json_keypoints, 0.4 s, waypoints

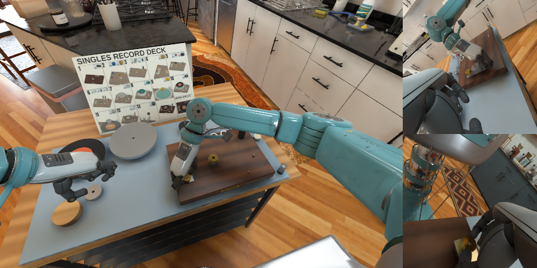R 402 -58 60, -1 0 -100, -61 79 0, 11, tips 17 28 106, 18 65 108, 7 43 74. L 387 152 173, 1 0 -100, -42 91 0, 19, tips 17 -23 106, 17 -70 108, 6 -44 74. Base. Head -18 49. Camera 143 -24 560, 63 -20 -75, -30 -95 0
{"right": {"points": [402.6, -57.3, 180.5, 411.1, -70.1, 60.4, 392.2, -45.3, 60.5], "thumb": [17.0, 27.9, 106.1], "index": [17.6, 65.4, 107.7], "middle": [6.6, 42.9, 73.6]}, "left": {"points": [386.5, 151.1, 293.4, 379.0, 169.2, 173.5, 395.3, 134.0, 173.4], "thumb": [16.9, -23.3, 106.5], "index": [16.9, -70.4, 107.9], "middle": [6.4, -43.7, 74.0]}, "base": [0.0, 0.0, 0.000], "head": [-0.310, 0.848]}

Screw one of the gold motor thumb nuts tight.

{"right": {"points": [401.7, -57.5, 179.6, 404.4, -67.8, 59.6, 398.7, -48.6, 59.5], "thumb": [17.5, 36.5, 102.1], "index": [19.1, 54.9, 102.5], "middle": [6.6, 43.0, 71.0]}, "left": {"points": [386.6, 151.2, 293.4, 379.1, 169.3, 173.4, 395.4, 134.0, 173.4], "thumb": [16.8, -23.3, 106.5], "index": [16.9, -70.5, 107.9], "middle": [6.4, -43.7, 74.1]}}
